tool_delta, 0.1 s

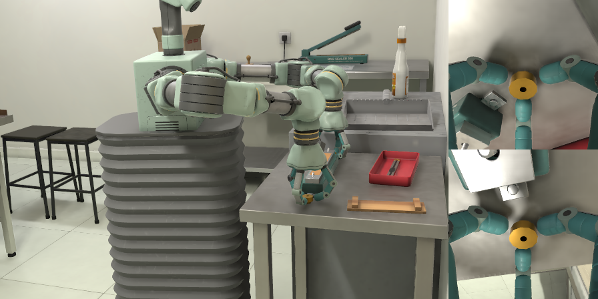R 179 480 1261, 1 100 1, 49 0 -87, 32, tips 0 -25 132, 20 12 131, -20 12 131. L 309 480 1631, 0 100 0, 51 0 86, 35, tips 0 26 132, 22 -13 132, -22 -12 132. Base. Camera 483, -1 26 97, 100 5 0

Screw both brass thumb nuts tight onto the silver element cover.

R500501501500500500504t500498501i502501501m498501501 L500500500500500500497t500499500i499500500m501500500 B500500500
